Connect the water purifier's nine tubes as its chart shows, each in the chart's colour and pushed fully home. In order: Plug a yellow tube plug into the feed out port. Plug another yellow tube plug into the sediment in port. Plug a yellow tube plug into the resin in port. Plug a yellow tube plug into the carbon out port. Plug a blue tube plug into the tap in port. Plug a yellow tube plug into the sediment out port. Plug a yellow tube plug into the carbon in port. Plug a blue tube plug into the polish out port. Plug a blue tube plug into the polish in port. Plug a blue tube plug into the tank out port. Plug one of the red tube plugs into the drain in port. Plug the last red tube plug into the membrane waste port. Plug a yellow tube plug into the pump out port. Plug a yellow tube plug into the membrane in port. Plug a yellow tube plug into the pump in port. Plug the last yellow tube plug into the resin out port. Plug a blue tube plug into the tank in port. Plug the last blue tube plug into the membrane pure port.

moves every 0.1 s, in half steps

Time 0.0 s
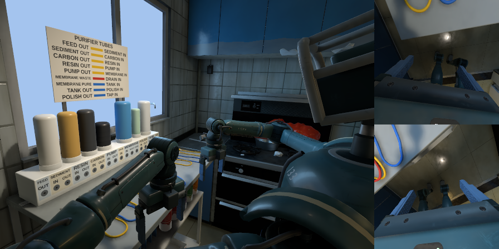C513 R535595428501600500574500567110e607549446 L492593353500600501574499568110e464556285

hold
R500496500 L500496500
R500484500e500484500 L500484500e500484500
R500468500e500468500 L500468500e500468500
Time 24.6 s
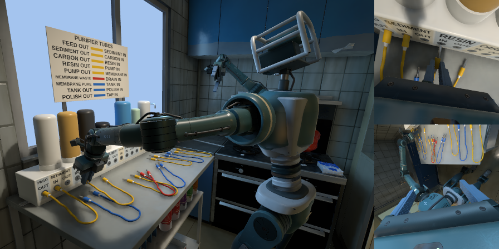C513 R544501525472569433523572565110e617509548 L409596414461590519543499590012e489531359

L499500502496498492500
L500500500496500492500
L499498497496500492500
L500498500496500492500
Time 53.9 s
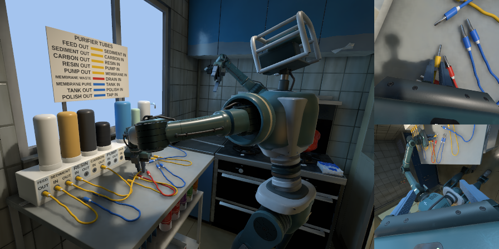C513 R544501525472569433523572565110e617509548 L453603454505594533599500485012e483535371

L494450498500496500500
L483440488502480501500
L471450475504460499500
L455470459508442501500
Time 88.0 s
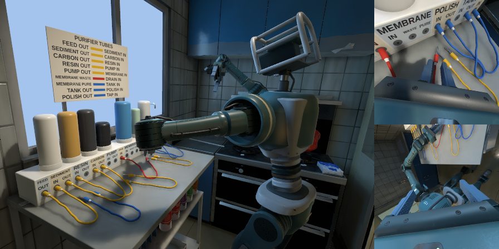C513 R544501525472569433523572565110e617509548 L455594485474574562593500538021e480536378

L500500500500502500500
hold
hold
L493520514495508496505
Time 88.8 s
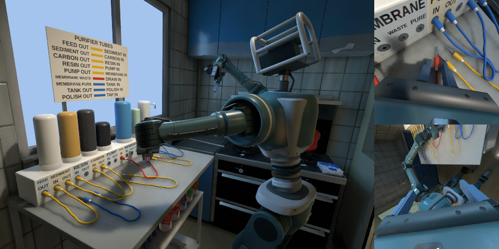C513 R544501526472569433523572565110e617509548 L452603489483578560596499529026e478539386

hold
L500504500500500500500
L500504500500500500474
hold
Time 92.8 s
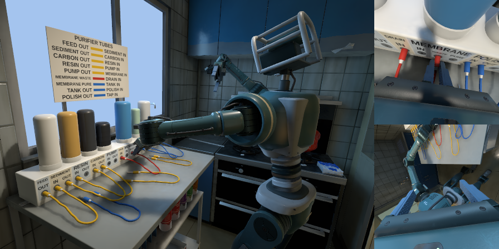C513 R544500525472569433523572565110e617509548 L436596490442576528543499590012e477541401

L468494514
hold
hold
hold
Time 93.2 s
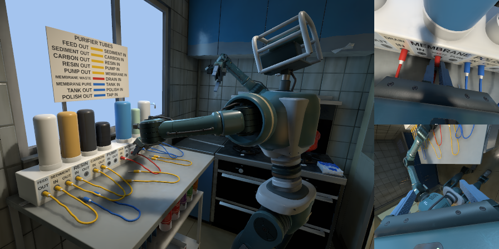C513 R545500525472569433523572565110e617509548 L436596490443577528543499590012e477541402

hold
hold
hold
L485498507505502504500
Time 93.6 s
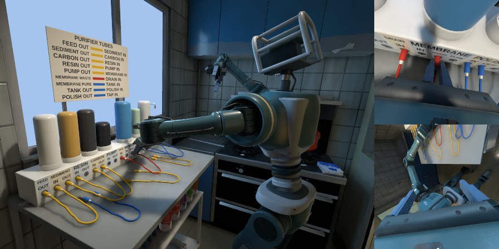C513 R545500525472569433523572565110e617509548 L436596490443577527543499590012e477541402

L500500500502502501500
L503500499
L502500501500500500510
L502500501500500500509e499494502
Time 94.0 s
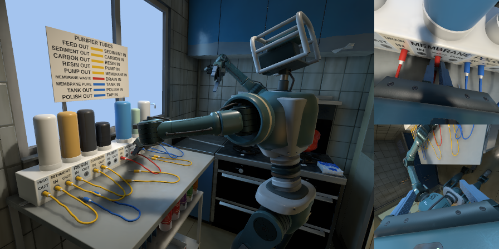C513 R544501526472569433523572565110e617509548 L436596490443577528543499590016e477541401

hold
hold
L503498497
L514482490
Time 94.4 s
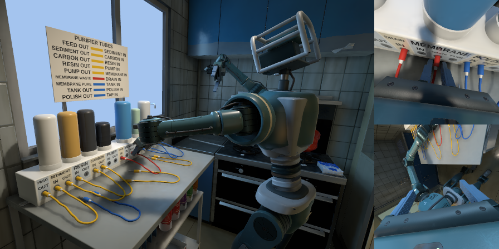C513 R544501526472569433523572565110e617509548 L436596490443577528543499590021e477540401

L525468477500496500500
L530472445499486497500
L529484410498476493500
L527494391497468490500
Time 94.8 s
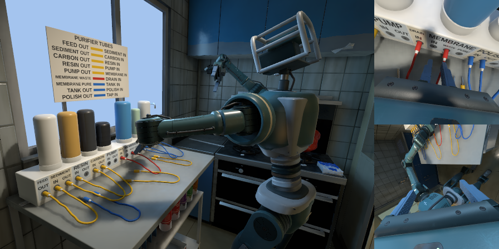C513 R544501526472569433523572565110e617509548 L441590479442578523535499594021e477538392

L525498384497464490500
L524502381497464490500e518484428
L525504379497464490500e523480421
L525504378499464491500e529480421
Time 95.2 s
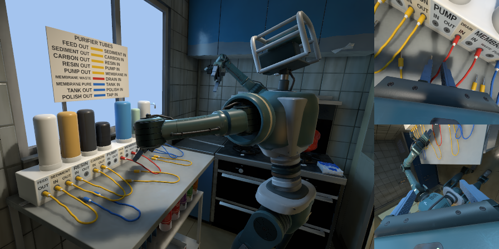C513 R544501526472569433523572565110e617509548 L446590454444582507510499599021e481535376

L524508381499466491500
L519514403499470491500
L514518429500478494500
L509512463499488496500
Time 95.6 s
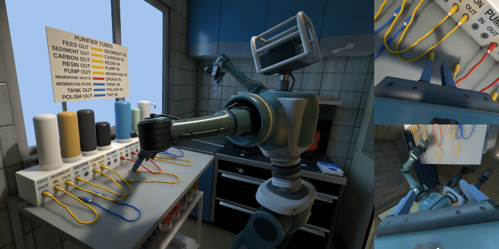C513 R544500525472569433523572565110e617509548 L450593434448585496489499599021e487532363

L503504486
hold
hold
L485524499
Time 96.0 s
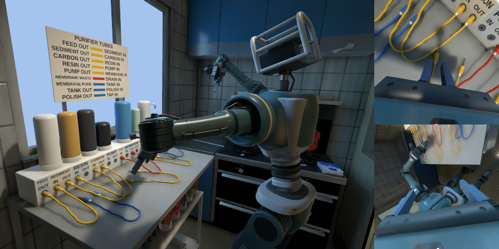C513 R544501526472569433523572565110e617509548 L450593432449586494488499599021e487532362

L473546497
L476556496
L488550498501498498500
L496530499
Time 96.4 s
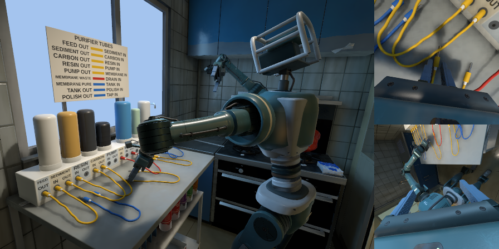C513 R544501525472569433523572565110e617509548 L446603432450586494487499599021e486534364

L498510499500500500500
L498502499500500500479
L500502500500500500500
hold
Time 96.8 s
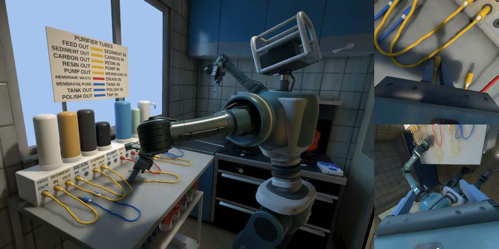C513 R544500525472569433523572565110e617509548 L446604431450586494487499599015e486534365

hold
L498502499500502500500
L500502500500508500500
L500500500500514500500
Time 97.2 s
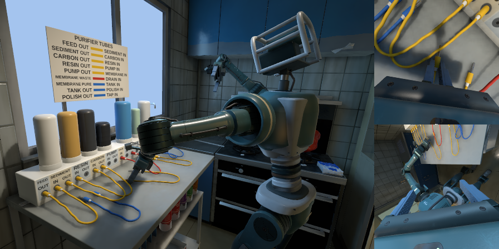C513 R544501526472569433523572565110e617509548 L446604432449586495489499599012e486534364

L500500500500520500500
L500500500500522500500
L499498502500524500500
L499498502500524500500
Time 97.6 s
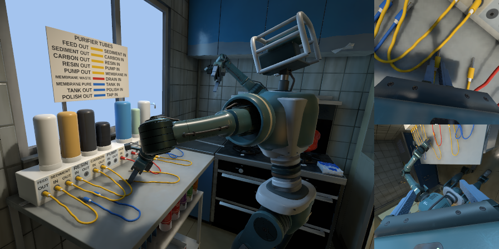C513 R544501525472569433523572565110e617509548 L446604432449586503504499600012e488533361

L499498502500524500500
L500498500500524500500
L500498500500524500500
L500498500500522500500
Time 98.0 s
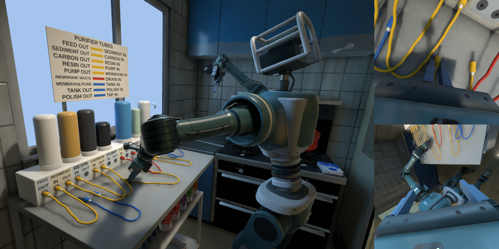C513 R544501525472569433523572565110e617509548 L446604432450586511522500598012e490531357

L500498500500524500500
L500496500501524498500
L500490500500522500500
L499482502500518500500
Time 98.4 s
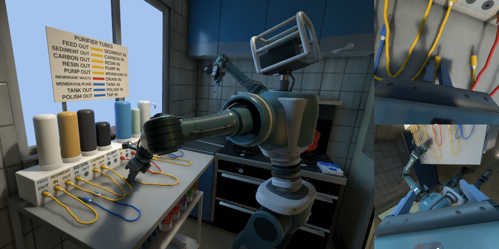C513 R544501525472569433523572565110e617509548 L446603432453586520538500593012e493530354

L497464509500510500500
L492454525
L479466554
L466488581
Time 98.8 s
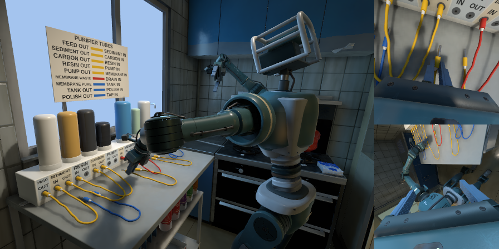C513 R544500525472569433523572565110e617509548 L444595437454586522542499591012e491530356

L456500597e442522588
L452502598e449518592
L449502575e465518577
L455506546500500500500e481516550
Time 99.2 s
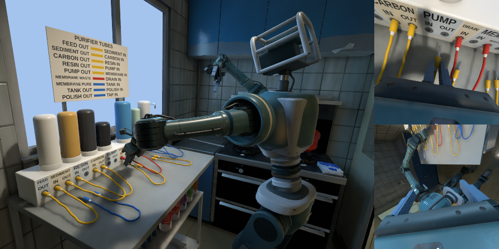C513 R544501526472569433523572565110e617509548 L434595457454586522542499591012e481535374

L471506517e492508525
Le498502506
hold
hold
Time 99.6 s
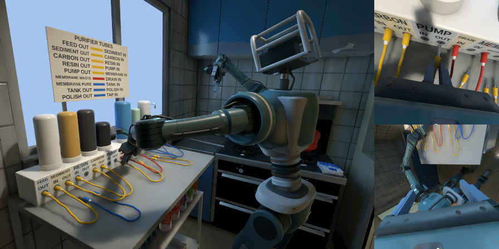C513 R544500525472569433523572565110e617508549 L431596459454586522542499591012e480536377

L500500500
hold
L495500502
L483500507499500497500
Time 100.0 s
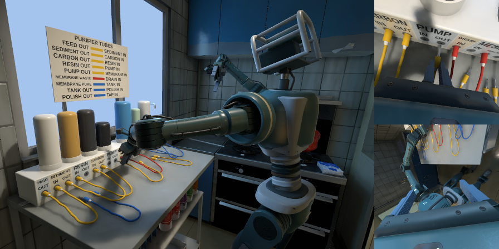C513 R544501525472569433523572565110e617508549 L430596459455586522542499591012e480536378

L472498514
L467498516500500500500
L467498516501500504500
L464496517504502508500
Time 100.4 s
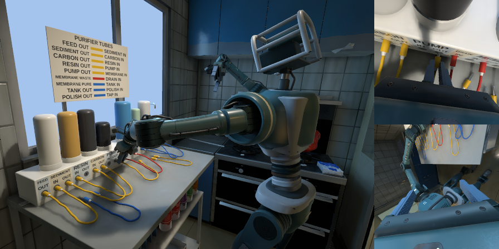C513 R544500525472569433523572565110e617508549 L425596462455587521542500591012e479537382

L463496517
L459496520
L467496516
L468496514
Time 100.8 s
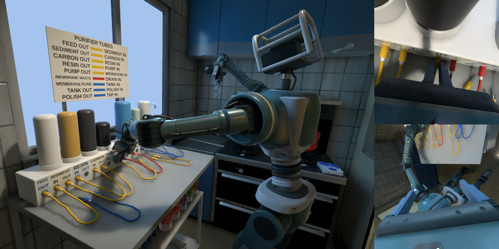C513 R545500525472569433523572565110e617508548 L422596463456587521542500591012e478537385

hold
hold
hold
L487500506504500506500
L500502500501500503500
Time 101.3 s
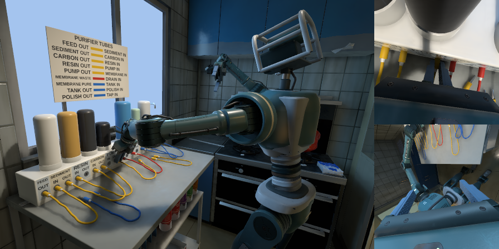C513 R545500525472569433523572565110e617508549 L422596463456587521542500591012e478537385

L502502501
L502502501502500501510
hold
L502502501500500500500
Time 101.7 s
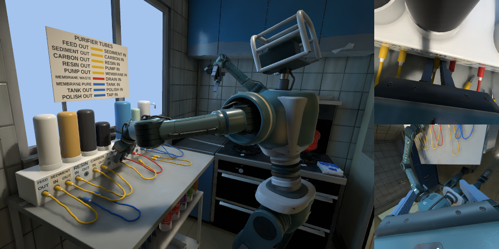C513 R544501526472569433523572565110e617508549 L422596463456587522542499591022e478537384

hold
L503496499
L510480495
L523464495500502500485
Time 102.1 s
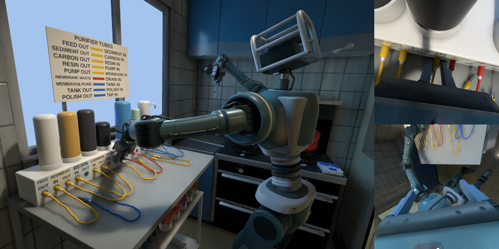C513 R544501526472569433523572565110e617508549 L423594463455587521542499591022e479537383

L538466507500514500500
L550478521499526497500
L556490534499534497500e499488496
L560496542499538497500
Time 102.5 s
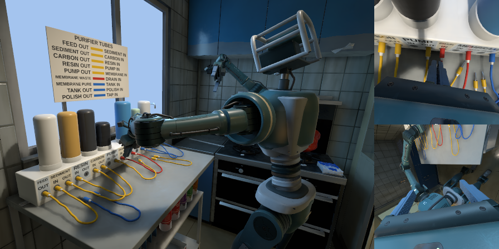C513 R544501525472569433523572565110e617509548 L433589466460587528556499583004e479534381

L562502542497540497500
L560508540497538497500
L550520534499532497500
L538524526501524498500
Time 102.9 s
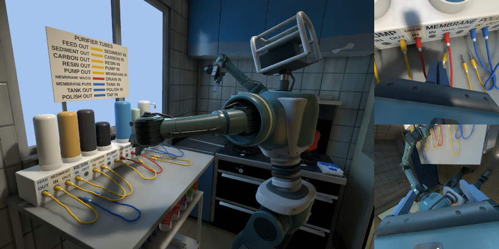C513 R544500525472569433523572565110e617509548 L445591474470588536576500565004e479535382

L521518513501514498500
hold
L500500500
hold
L499502502
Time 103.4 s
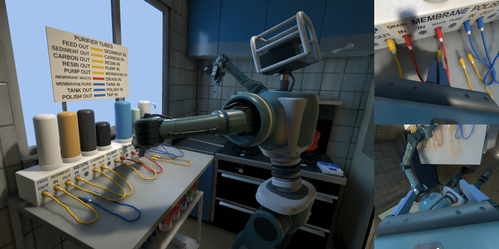C513 R544501525472569433523572565110e617509548 L448593476472588538580499560004e479536383

L498520506498500499500
L495538513
L492536525
L491524531500500500518
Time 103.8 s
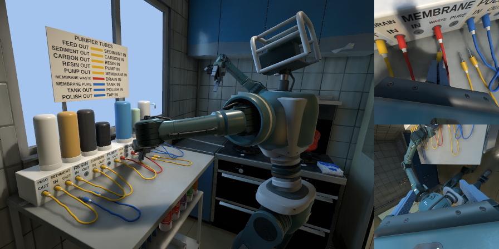C513 R544501525472569433523572565110e617509548 L447599479473589537580499560004e478538387

L495510521
L499504508
hold
L501502503
